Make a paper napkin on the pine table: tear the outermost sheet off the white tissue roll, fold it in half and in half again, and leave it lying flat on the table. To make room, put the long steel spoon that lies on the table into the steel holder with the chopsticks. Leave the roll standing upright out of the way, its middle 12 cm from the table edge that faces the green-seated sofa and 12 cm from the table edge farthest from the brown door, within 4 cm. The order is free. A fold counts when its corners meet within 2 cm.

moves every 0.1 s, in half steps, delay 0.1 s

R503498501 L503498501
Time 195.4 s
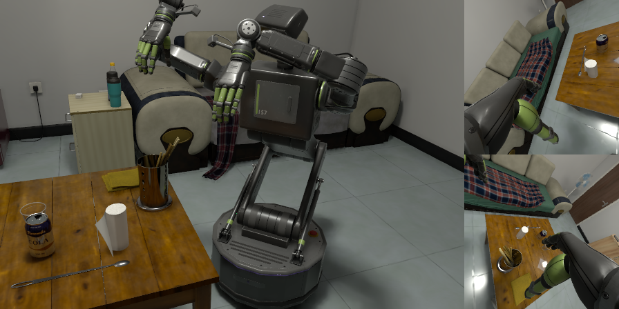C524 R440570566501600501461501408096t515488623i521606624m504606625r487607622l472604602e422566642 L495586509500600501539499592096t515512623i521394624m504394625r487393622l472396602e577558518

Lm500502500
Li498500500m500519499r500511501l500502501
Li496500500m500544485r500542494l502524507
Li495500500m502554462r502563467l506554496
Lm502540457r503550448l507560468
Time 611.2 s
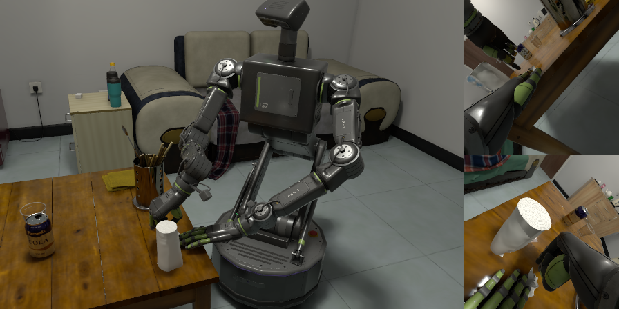C524 R453673487497600506411499454000t521544580i517548624m506544574r490540566l478539560e467637572 L485698494465593489593536505029t555396574i527357597m505347602r482355597l460377585e586621514

R501488497 Li499507506
hold
L503508501m500502503
Li500506506
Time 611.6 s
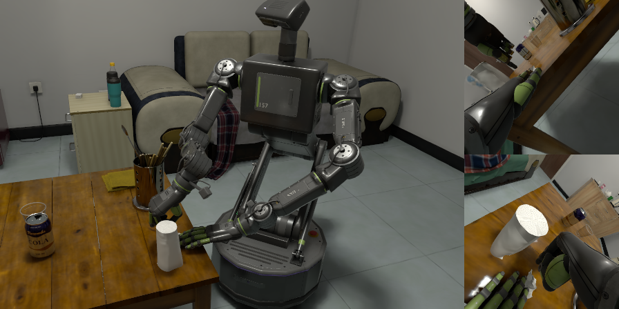C524 R453671487497600506411500455000t521544580i517548625m506544574r490540566l478539560e468635571 L485698494465593489593536505029t555396574i527357597m505347602r482355597l460377585e586620514

L504508502
hold
R499500506
R498502513 Lm500502502
R498506523502500499500 Li500505507
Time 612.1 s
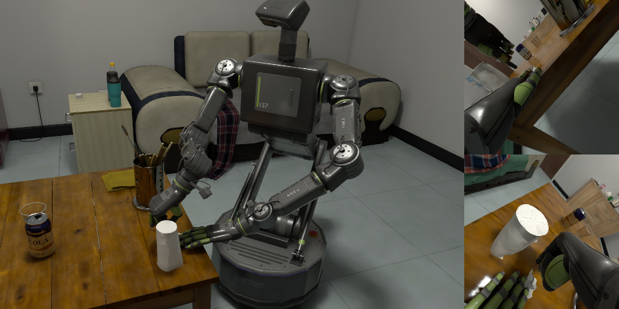C524 R453671487497600506411500454000t521544580i517548625m506544574r490540566l478539560e467636571 L485698494465593489593536505029t555396574i527357597m504347602r482355597l460377585e586620514

R497508530
R498512534
R499514533 Li500504505
R505516530
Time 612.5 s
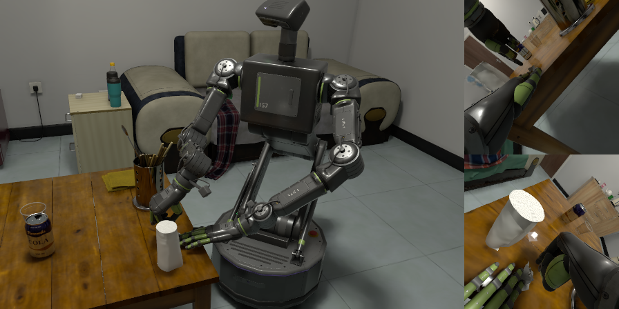C524 R453673493497600506411500454000t521544580i517548625m506544574r490540566l478539560e465640576 L485698494465593489593536505029t555396574i527356597m504347602r482355597l460377585e586621514

R508518521 Li501504504
R510518513 Li501504503
R509518506
R504516502 Li500504504
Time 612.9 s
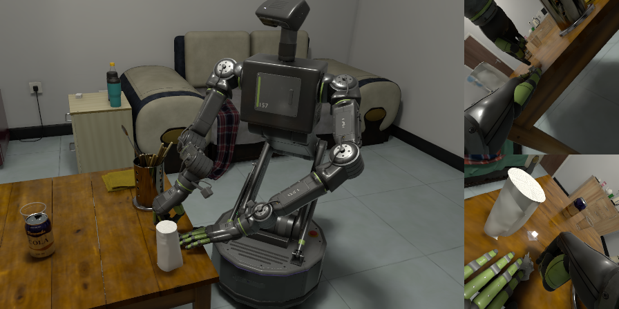C524 R454678498497600507411500454000t521544580i517548625m506544574r490540566l478539560e465644580 L485698494465593489593536505029t555396574i527357597m504347602r482355597l460377585e586621514

R501514502 Li500504503
R501510502 Li501504503m500502501
Li501503501
Li501502500m500501501
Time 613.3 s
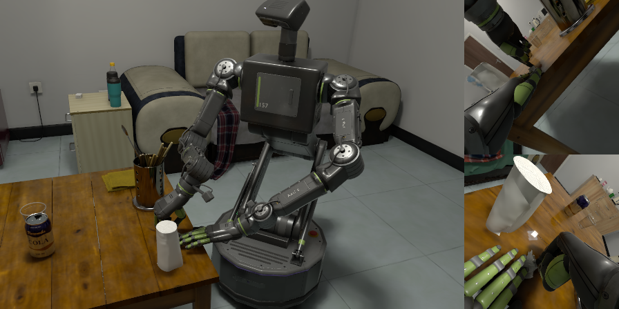C524 R455681498497600507411500454000t521544580i517548625m506544574r490540566l478539560e466645581 L485698494465593489593536505029t555396574i526357598m504348603r482355597l460377585e586621514

Li501500498
Li501502501
Li501504503
R500500500 L501504502i500505505
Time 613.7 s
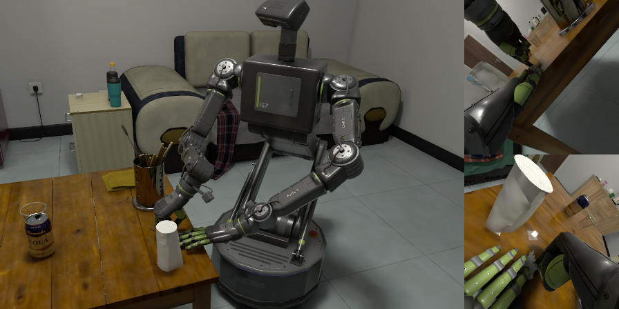C524 R455681498497600507411500454000t521544580i517548625m506544574r490540566l478539560e466645581 L485698494465593489593535505030t555396574i527356594m504345600r482355597l460377585e586621514

R500502500 L501506502m500503504
R501504502 Lm500503504
R501506502 Li500504505m500504505
R501508502 Li500504506
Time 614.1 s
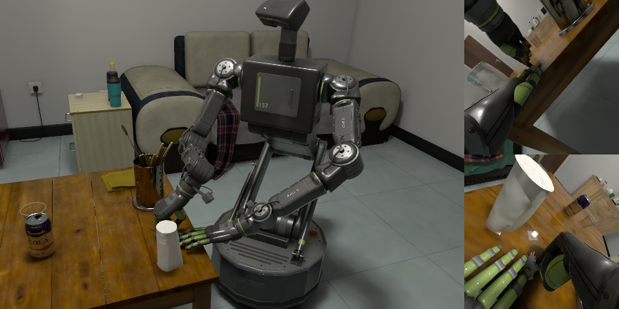C524 R455682498497600506411500454000t521544580i517548625m506544574r490540566l478539560e466645581 L485698494465593489593536505030t555396574i527356594m504345601r482355597l460377585e586621514

R501510502 Li500505507
R501508502
Li501504506m501504505
Lm501504505
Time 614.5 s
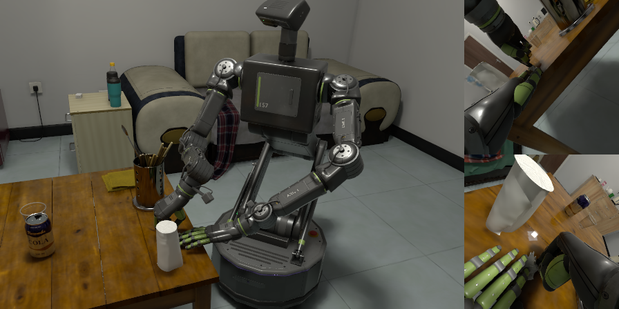C524 R454682498497600506411500454000t521544580i517547624m506544574r490540566l478539560e466645581 L485698494465593489593536505030t555396574i527356596m504346601r482355597l460377585e586621514

hold
Ri500502501 Li500503504
Lm500504504
Lm500504503
L504508502i500503503m500505504
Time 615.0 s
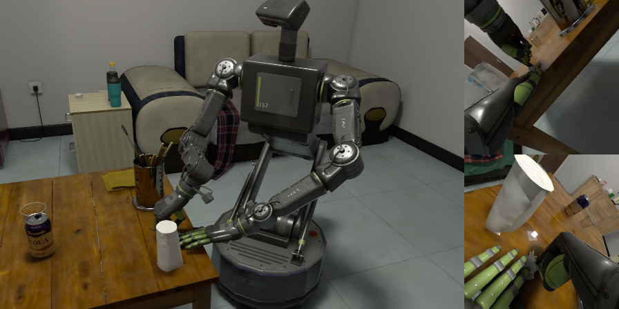C524 R454682498497600506411500455000t521544580i518547624m506544574r490540566l478539560e466645581 L485698494465593489593536505030t555396574i527356596m504346602r482355597l460377585e586621514

Ri499503501 L505508504
L506508506i501503503
L508508509i501503502
L510508513i502503502m501503504
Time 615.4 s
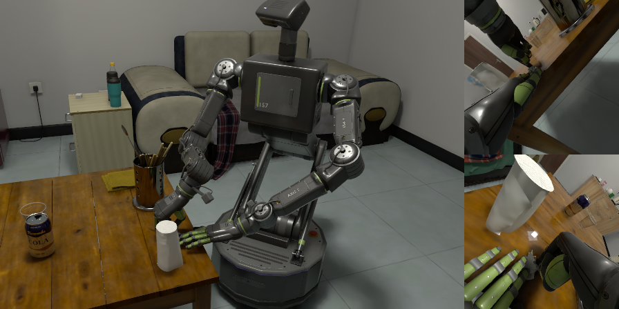C524 R454682498497600506411500454000t521544580i517547624m506544574r490540566l478539560e466645581 L486698495465593489593536506029t555396574i526356597m504348602r482355597l460377585e586621514

Ri499504501 L510510513i502503501
L510510513i502502500
L508508514i502500498m502503504
Ri499505502 L507508515i502502501
